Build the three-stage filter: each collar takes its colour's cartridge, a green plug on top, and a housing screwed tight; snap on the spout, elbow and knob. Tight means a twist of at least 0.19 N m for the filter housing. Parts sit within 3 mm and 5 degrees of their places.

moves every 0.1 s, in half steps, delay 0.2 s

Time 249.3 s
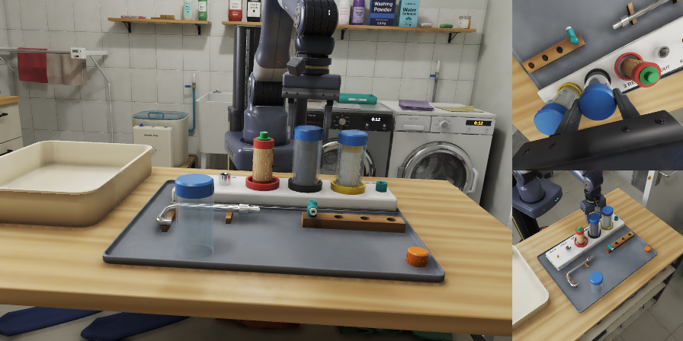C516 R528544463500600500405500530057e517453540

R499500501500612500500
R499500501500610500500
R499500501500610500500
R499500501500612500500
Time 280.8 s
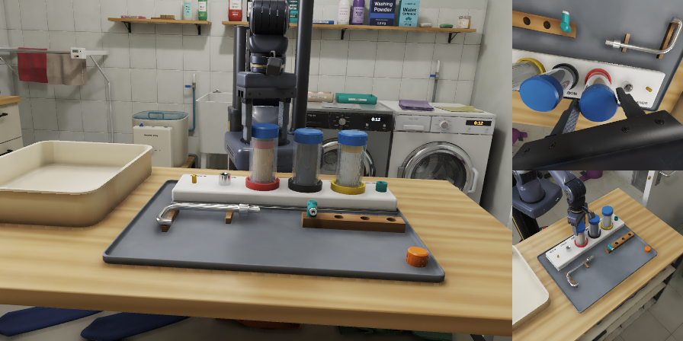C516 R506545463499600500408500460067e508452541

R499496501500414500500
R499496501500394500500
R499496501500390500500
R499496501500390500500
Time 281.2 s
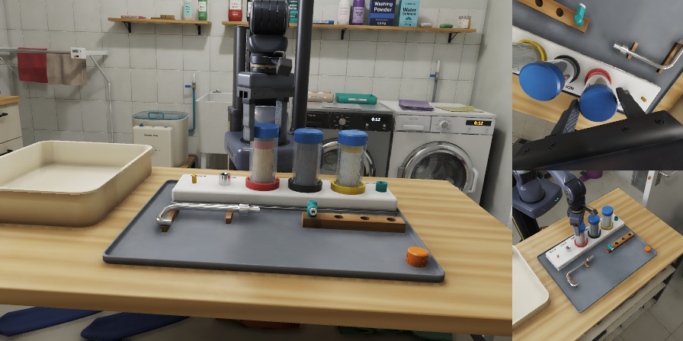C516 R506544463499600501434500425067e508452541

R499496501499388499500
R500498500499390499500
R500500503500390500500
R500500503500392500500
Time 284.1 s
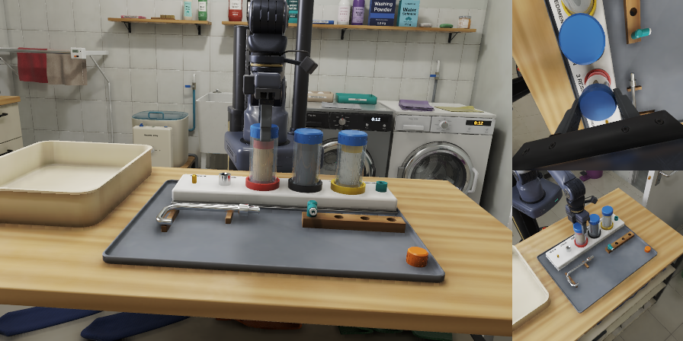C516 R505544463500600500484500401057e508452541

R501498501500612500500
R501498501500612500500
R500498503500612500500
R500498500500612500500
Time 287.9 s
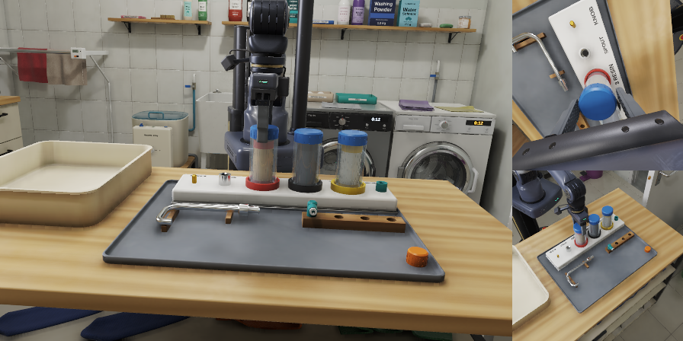C516 R506545463499600501491499600067e508452541

R499500501500388500500
R500500500500390500500
R500498500500388500500
R500498503500388500500
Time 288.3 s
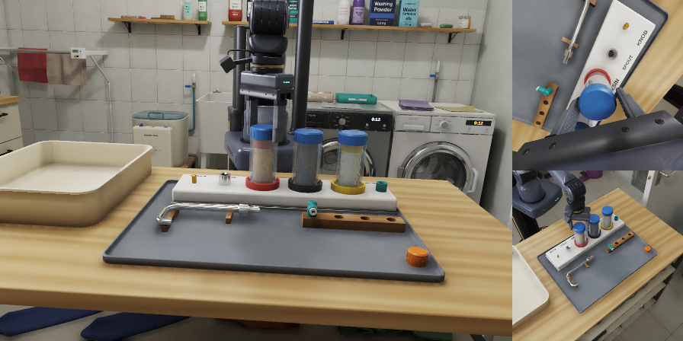C516 R505545463499600500420499560067e508453541

R500498503500388500500
R499498501500388500500
R499498501500388500500
R499500501500388500500
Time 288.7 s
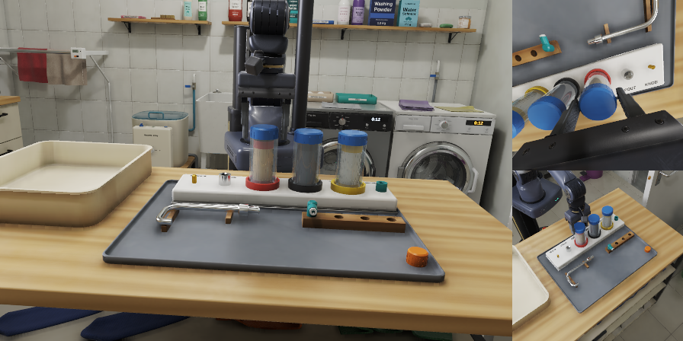C516 R506545463499600500402499481067e508452541

R500500503500390500500
R500500503500388500500
R499498501500388500500
R500498500500388500500
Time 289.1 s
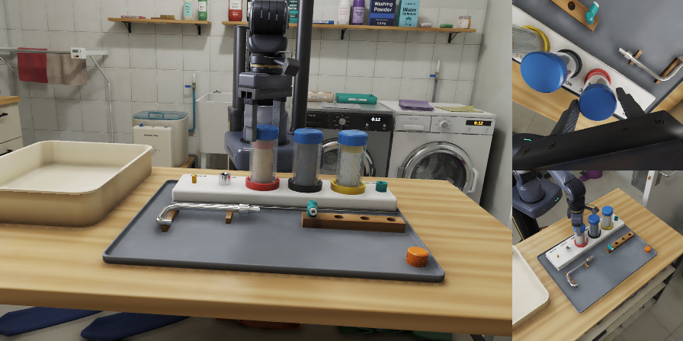C516 R505545463499600500440500420067e508452541

R500498500500390500500
R500500503500390500500
R499500501500388500500
R499498501500388500500
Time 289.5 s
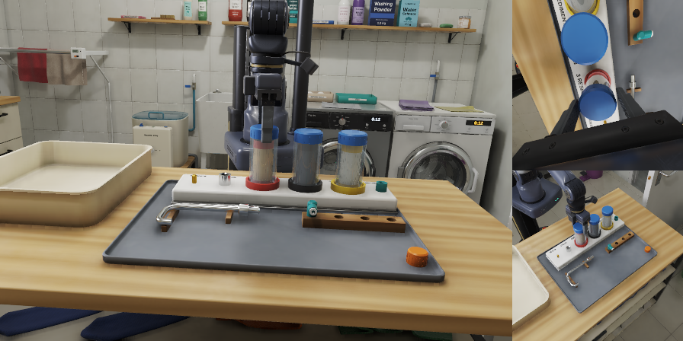C516 R506545463500600500529501404067e508453541

R499498501500388500500
R500498503500398500500
R500500503499436499500
hold
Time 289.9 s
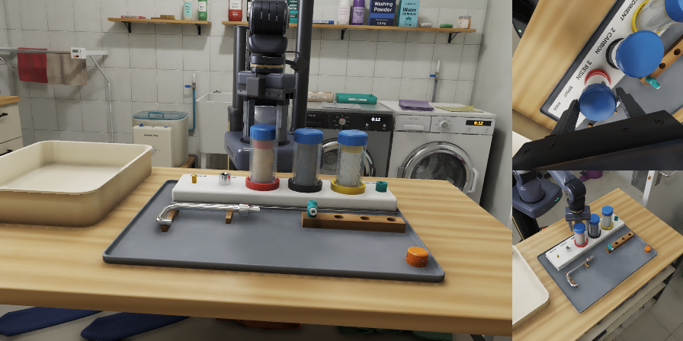C516 R505545463499600501590501457067e508453541

R499498501
R500498500500500500497
hold
hold
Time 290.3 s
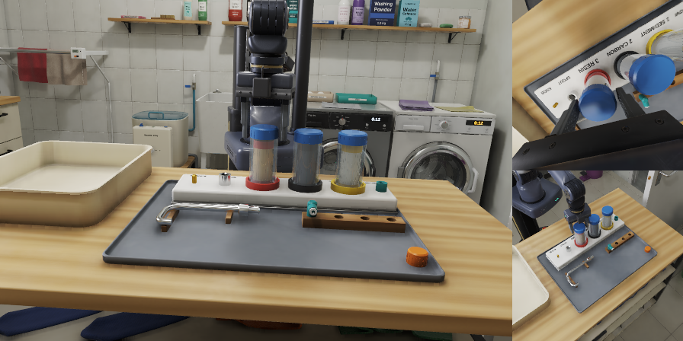C516 R505545463500600500597500475067e508452541

hold
hold
hold
R499498501500500500497
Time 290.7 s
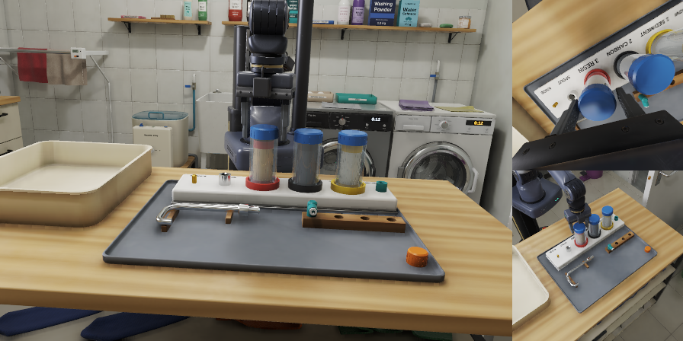C516 R506545463500600500597500475064e508453541

hold
R499498501500500500497
hold
R500500503500500500497
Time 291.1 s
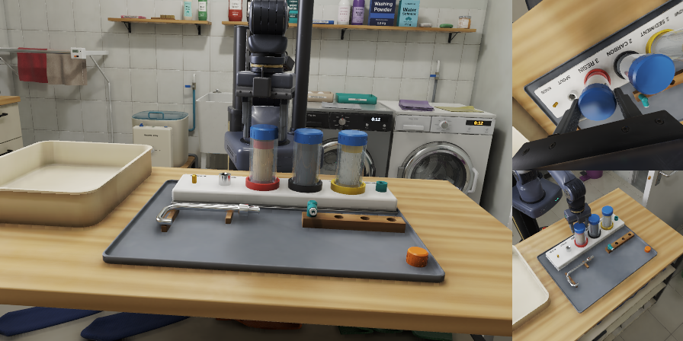C516 R505545463500600501597500475058e508453541

hold
R500500503500508500497
R500500503500546500500
R500500503500588500500
R500500503500608500500
R500500503500612500500
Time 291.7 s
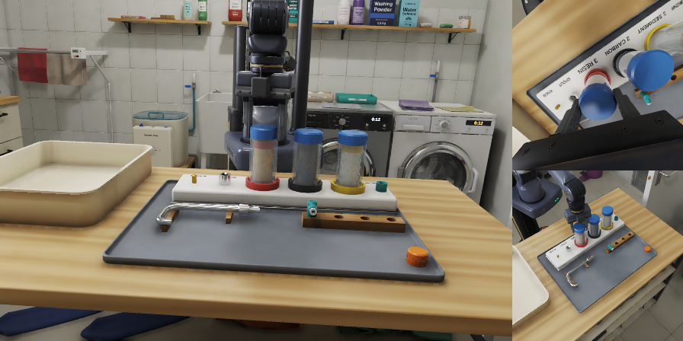C516 R505545463500600500588500453058e508452541

R500500503500612500500
R500500503500612500500
R500500503500612500500
R501500501500612500500
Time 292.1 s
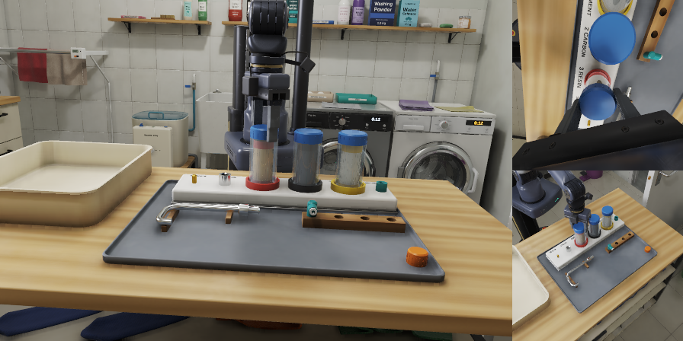C516 R505545463500600500524500403058e508452541

R501500501500612500500
R501500501500612500500
R501500501500610500500
R501500501500610500500
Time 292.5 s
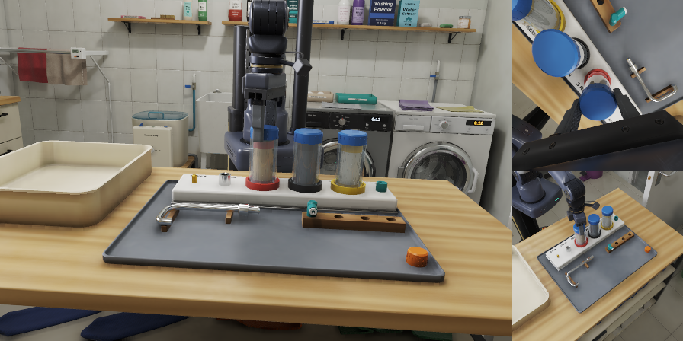C516 R505545463499600500444500417058e508452541

R500500500501612499500
R500500500501614499500
R500500500500612500500
R500500500500610500500
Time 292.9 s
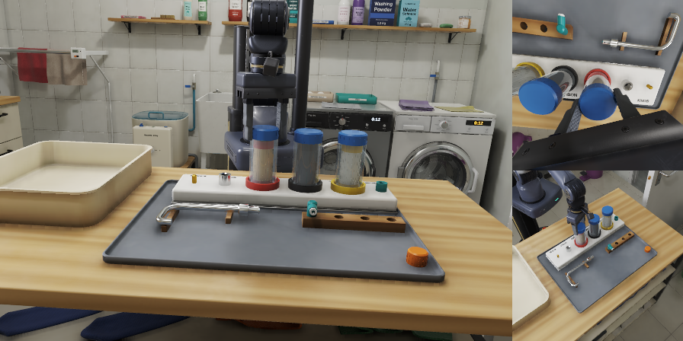C516 R505545463499600500401499486058e508453541

R500500500500610500500
R499500501500612500500
R499500501500612500500
R499500501500612500500
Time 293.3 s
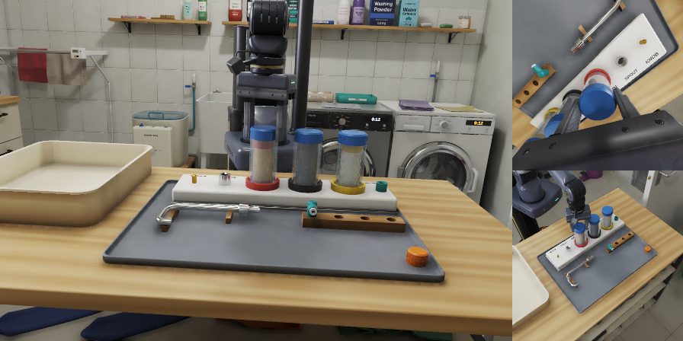C516 R505545463499600501423499564058e508453541

R499500501500612500500
R499500501500612500500
R499500501500610500500
R499500501500612500500
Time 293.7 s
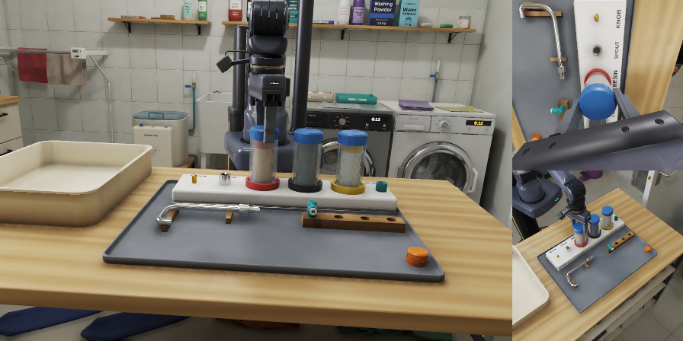C516 R505545463499600500486499599058e508453541

R499500501500614500500
R500500503500612500500
R500500503500610500500
R500500503500602500500
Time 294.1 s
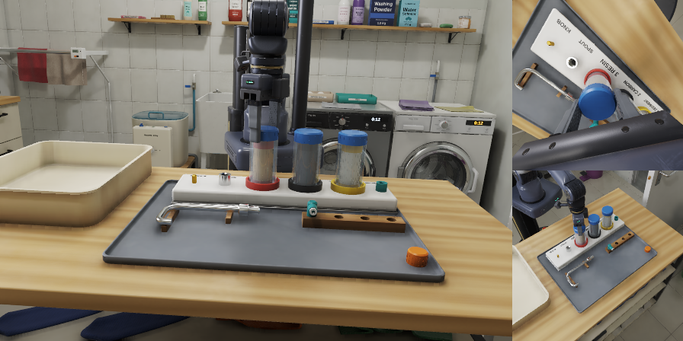C516 R505545463500600500572500569058e508453541

R500500503500566500500
hold
hold
R500500503500500500500
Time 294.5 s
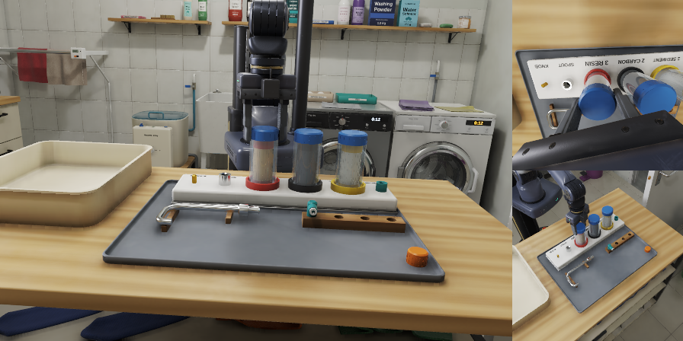C516 R505545463500600500599500517058e508453541

hold
R500500503500500500510
hold
hold
hold
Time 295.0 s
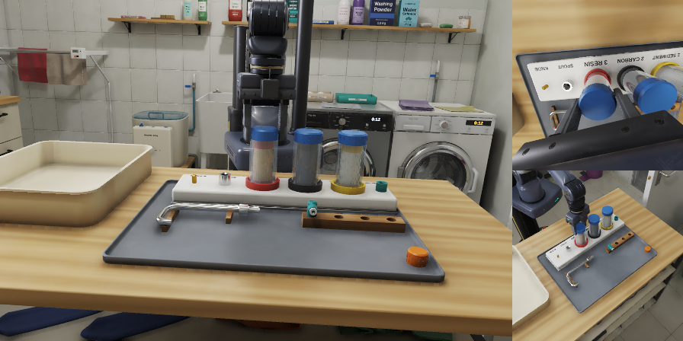C516 R506545463500600500599500516067e508453541

R500498500500492500500
R499498501500456500500
R499498501500418500500
R499498501500402500500
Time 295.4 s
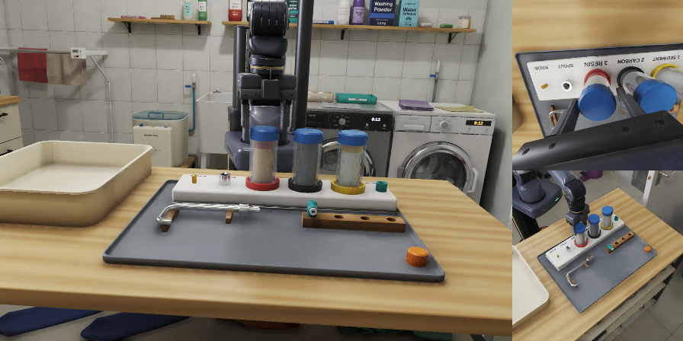C516 R506545463499600500595500530068e508453541

R500498500500398500500
R499500501500398500500
R499500501500396500500
R499498501500398500500
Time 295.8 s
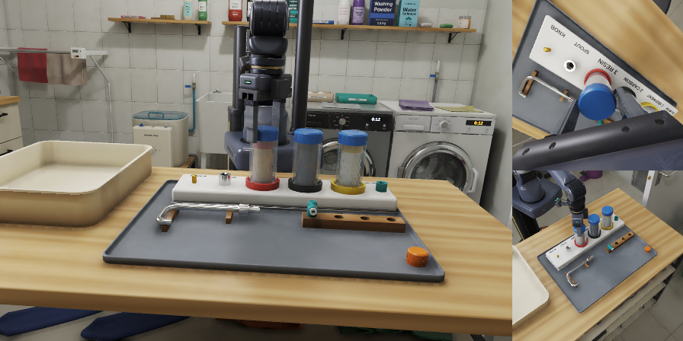C516 R506545463499600501549500587068e508453541

R500498503500396500500
R500498503500398500500
R500500500500398500500
R500500500500398500500
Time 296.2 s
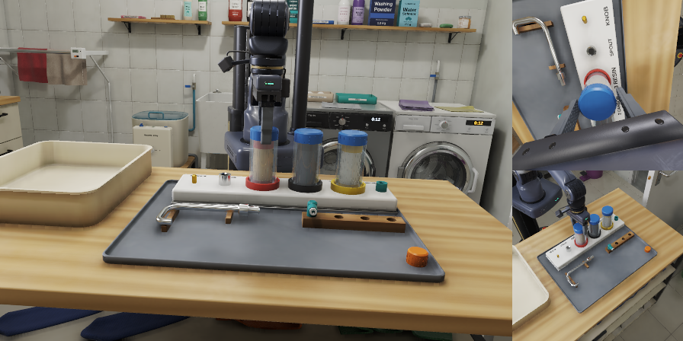C516 R505545463499600500474499597068e508453541

R499498501501398499500
R499498501501396499500
R499500501500396500500
R500500503499398499500
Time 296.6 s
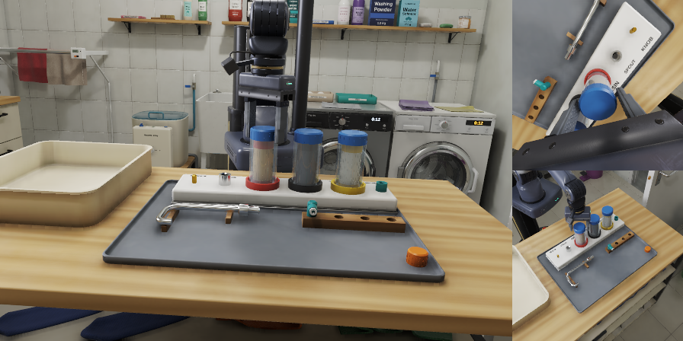C516 R505545463499600501419499559068e508453541

R500498503500398500500
R499498501500398500500
R500498500500398500500
R499498501500398500500
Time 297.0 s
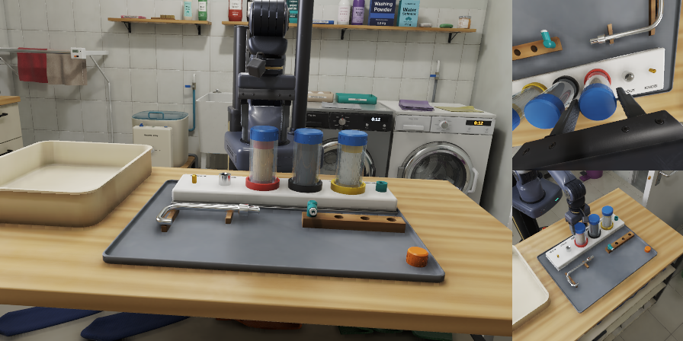C516 R506545463499600501403500477068e508453541

R500500503500396500500
R500500503500398500500
R499498501500398500500
R499498501500396500500
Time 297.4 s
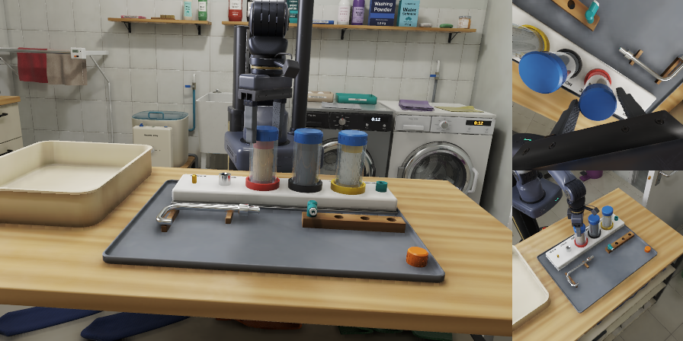C516 R506545463499600501446500416068e508453541

R499498501500398500500
R501500501499398499500
R501500501499402499500
R499498501500440500500
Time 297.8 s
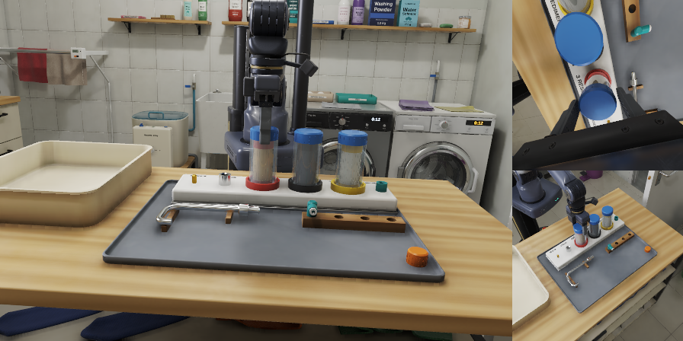C516 R506545463500600500521501402068e508453541

hold
hold
R499500501500500500497
hold
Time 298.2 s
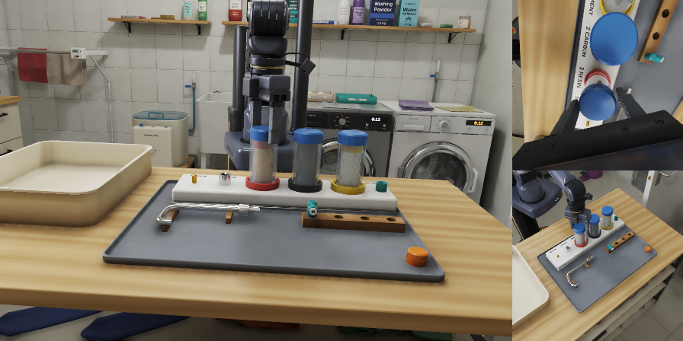C516 R505545463499600501546501411068e508453541

R500498503500500500497
R500498503
R500498503500502500497
hold
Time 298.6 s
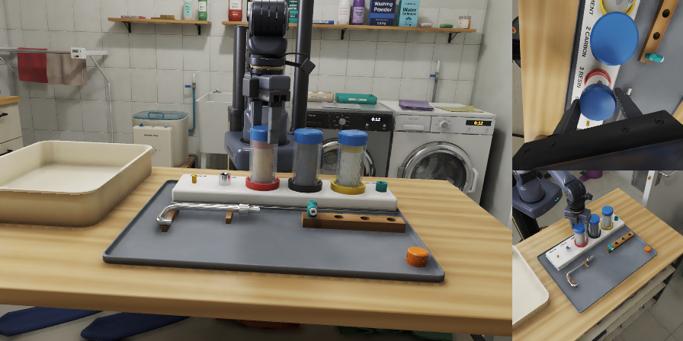C516 R505545463499600501547501412062e508453541

R500500500500500500497
hold
R499500501500500500497
hold
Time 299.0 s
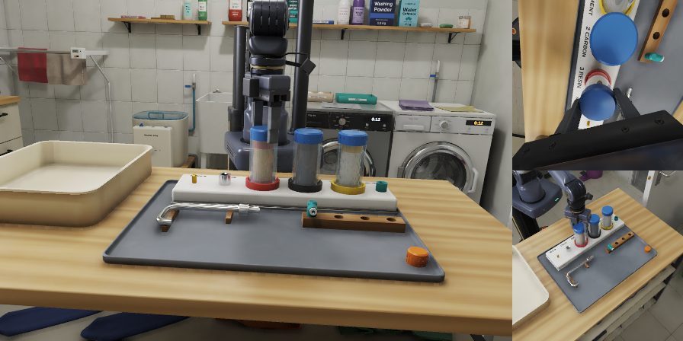C516 R506545463499600501546501411057e508453541

R499500501500508500497
R499500501500544500500
R499500501500586500500
R499500501500606500500
R499500501500608500500
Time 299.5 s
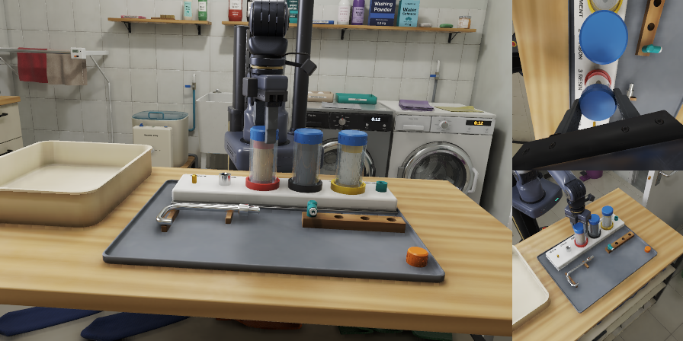C516 R506545463500600501514501401057e508453541

R499500501500608500500
R499500501500608500500
R499500501500610500500
R499500501500608500500
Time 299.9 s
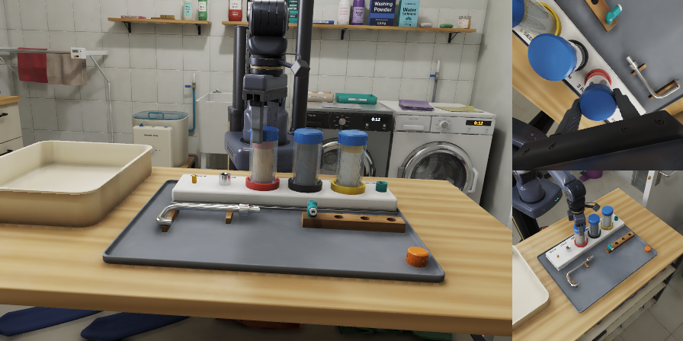C516 R506545463500600500438500421057e508453541

R500500503500608500500
R500500503500608500500
R500500503500610500500
R500500503500608500500
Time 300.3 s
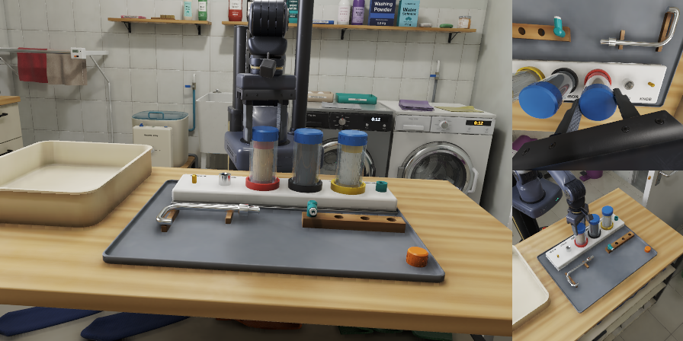C516 R505546463500600500400500491057e508453541

R500500503500608500500
R500500503500608500500
R500500503500610500500
R500500503500610500500
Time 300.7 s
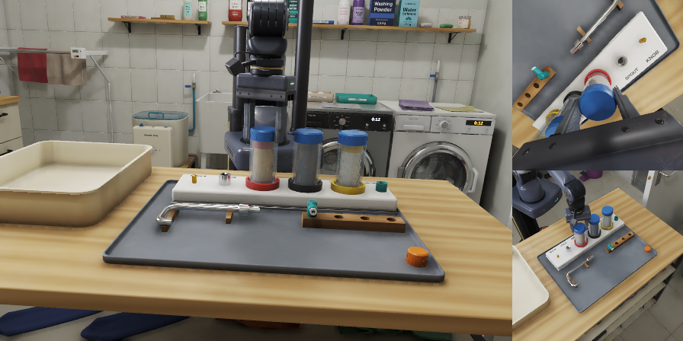C516 R505546463500600500425500566057e508453541

R500500503501610499500
R500500503501608499500
R501500501500610500500
R501500501501610501500
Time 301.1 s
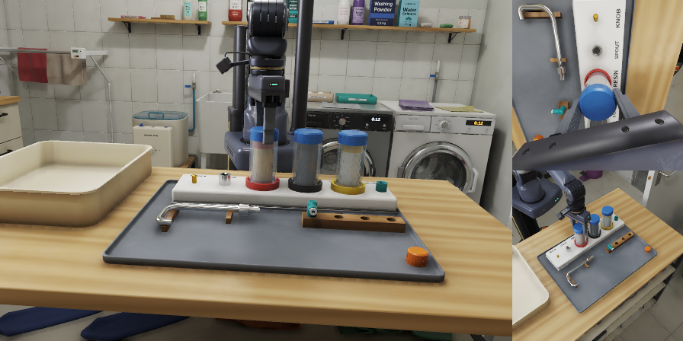C516 R505546463500600500497500600057e508453541

R501500501500610500500
R501500501500606500500
R501500501501592499500
R501500501500576500500
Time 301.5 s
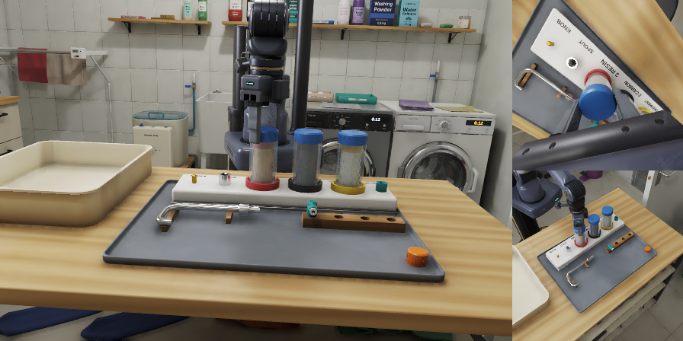C516 R505546463499600500571501571057e508453541

R500500500500556500500
R500500500501538499500
R500500503500528500500
R500500503500520500500
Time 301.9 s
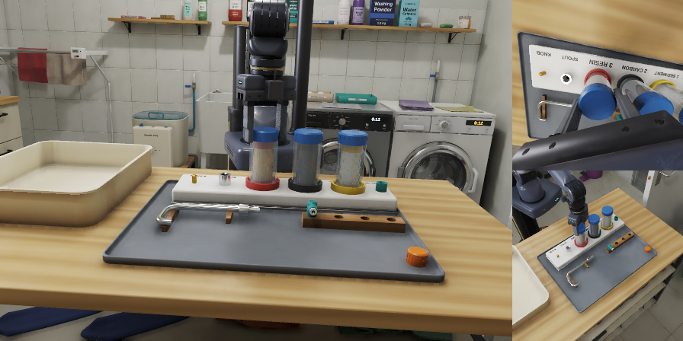C516 R505546463499600501593500536058e508453540

R500500503500512500500
hold
hold
R499500501500504500511
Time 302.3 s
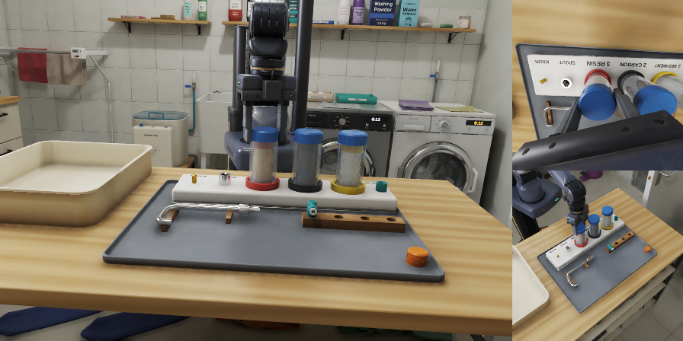C516 R505546463499600501596501529058e508453540

hold
hold
hold
hold
R501498501
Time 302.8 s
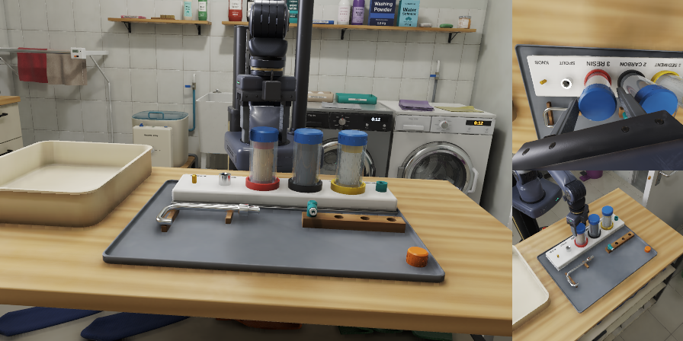C516 R505546463499600501596501527069e508453540

hold
hold
R499498501
R499492501
R499464501
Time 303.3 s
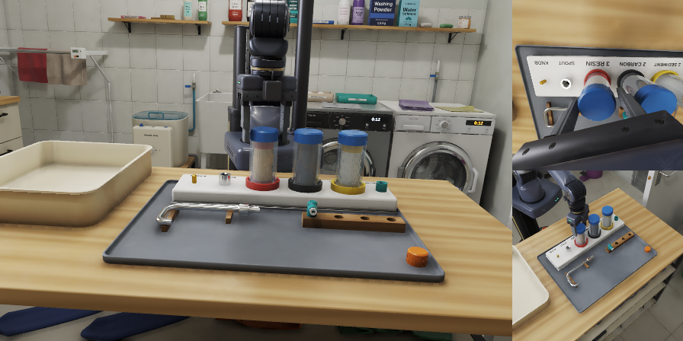C516 R506546463499600501596501527069e508453540

R494436497500496497492
R476440479496476487500
R456464459494456477485
R443494447493444470500
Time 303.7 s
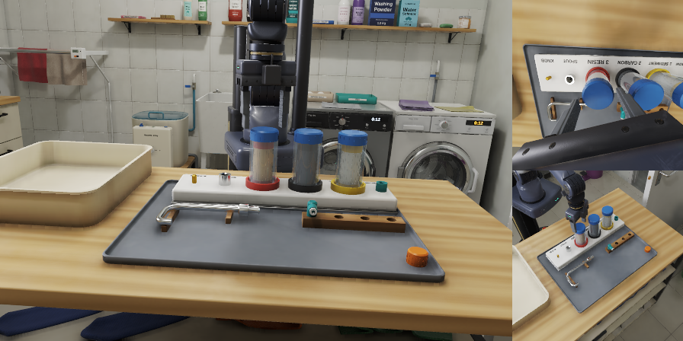C516 R504536461503600500594497534061e507452542

R441516443488436466491
R444534445481436465500
R447544448477436466490
R454558455471438466500
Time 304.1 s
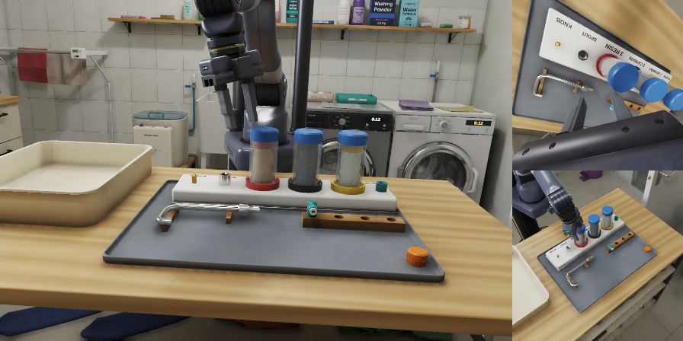C516 R492538449528596499567482572043e495462530

R466568464467440468495
R477576475464442468500
R486580483463446469500
R493572490474466480500
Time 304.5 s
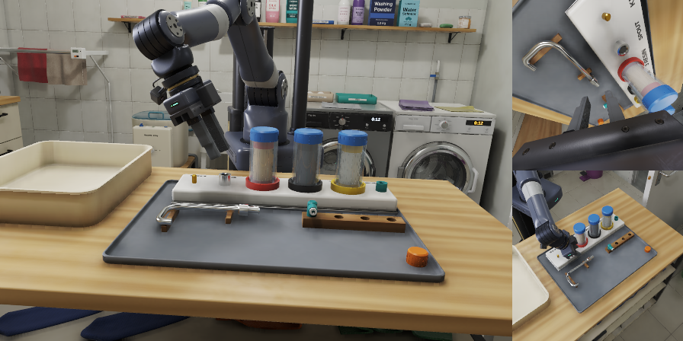C516 R484553440552585497523489597029e483479518

R497562497489486492500
R500534500496496499500
R500510503
hold
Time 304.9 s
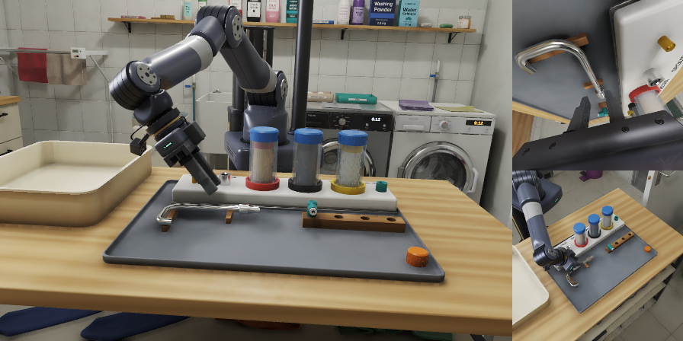C516 R483566439561579497506499600029e478489514

hold
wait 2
R501520501500498500500
R500542500500496500500
R500550500500496500500
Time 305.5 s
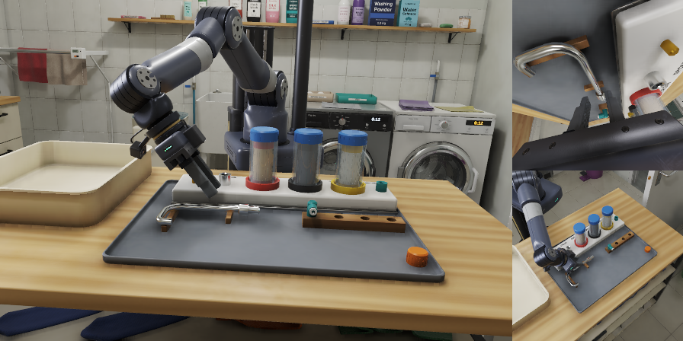C516 R483566439561579497506500600029e478490513

R500542503
R501524504
R500506503
hold
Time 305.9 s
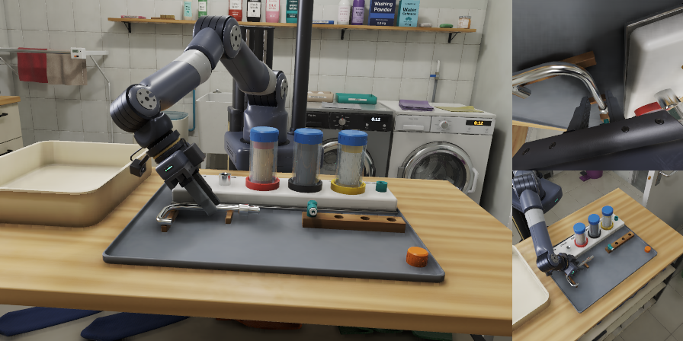C516 R483576439561579498504499600029e477495511

R500498503500500500471
hold
hold
hold
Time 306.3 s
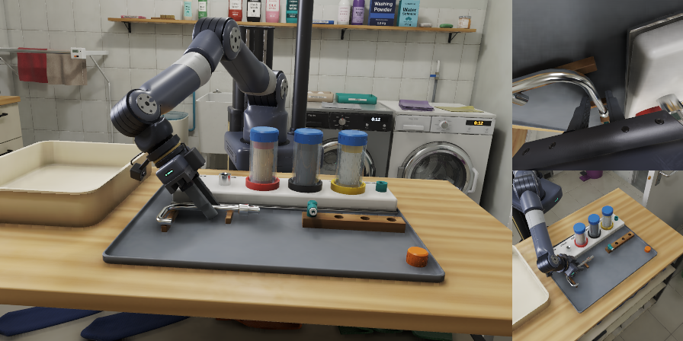C516 R483577439561579498504499600022e477495511

hold
hold
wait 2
R499466504496496499500
R497434506490490499500
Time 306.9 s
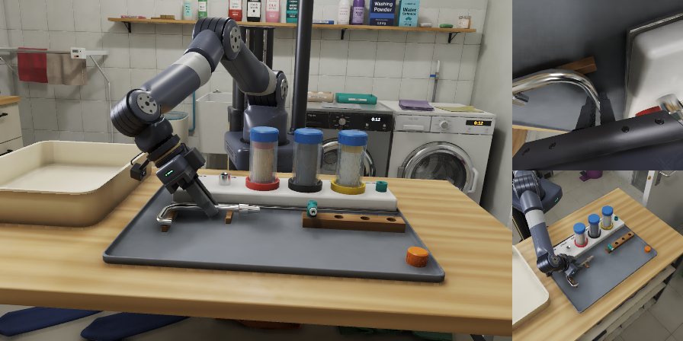C516 R483577439561579498504499600011e477495511

R494432509476470499500
R493452513460450498500
R489464517452440498500
R485466521448440496500
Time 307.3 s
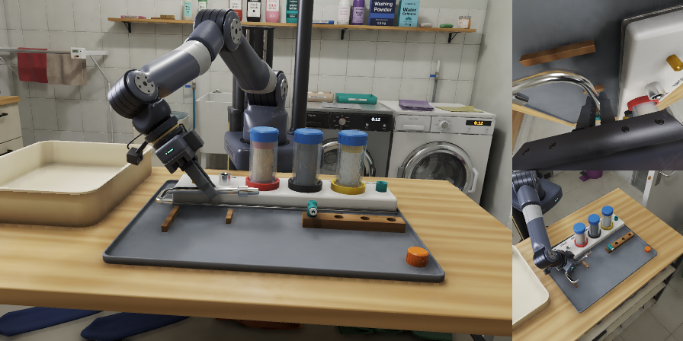C516 R482566440562578498488512599011e477489514

R483470526450442496500
R485472527449442498500
R488472527448442496500
R490470530448442496500
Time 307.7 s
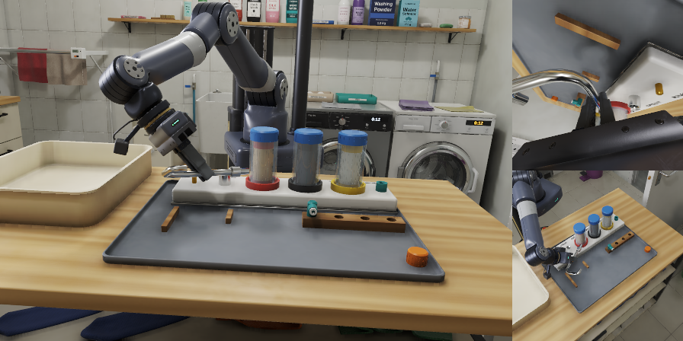C516 R479559444566575498449547573011e475485518

R493470530446442498500
R499468530445442499500
R502468530445444496500
R506468528445444496500
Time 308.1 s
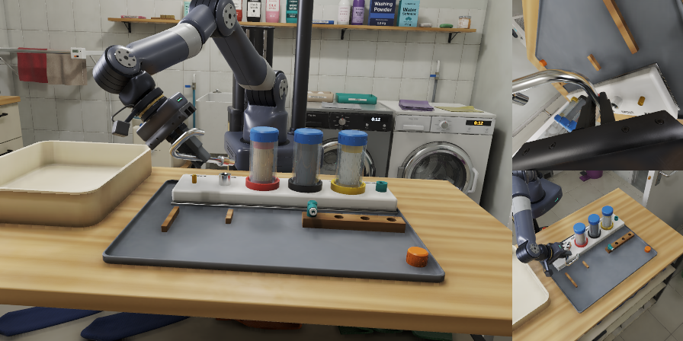C516 R477554449569572498431566529011e474481521

R510470527443446498500
R516470527443446498500
R519470527442446496500
R521470524442448496500
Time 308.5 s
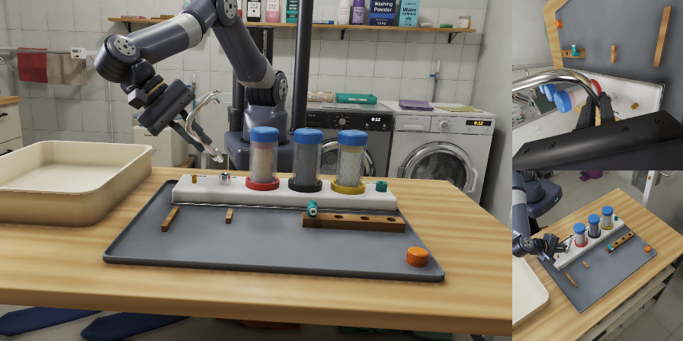C516 R478547456572569497435567464011e475474526

R523470522442448496500
R526472522441448498500
R528476520441450498500
R530482518443452498500
